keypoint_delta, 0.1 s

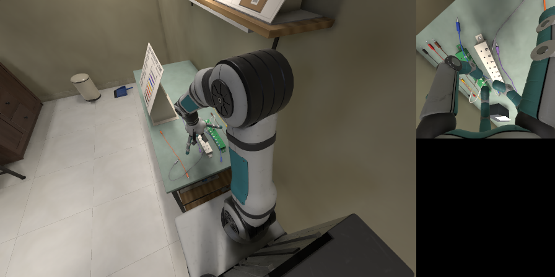R -37 635 524, 22 96 17, -58 -1 81, 26, tips 0 -22 132, 112 -37 130, 13 17 132, -13 16 132, -111 -36 131. Base. Head -25 51. Camera 780, 0 78 63, 100 0 0

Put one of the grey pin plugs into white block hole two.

R467477484490503492474504491t500500500i500500499m501502500r500501500l497499497 B500500500
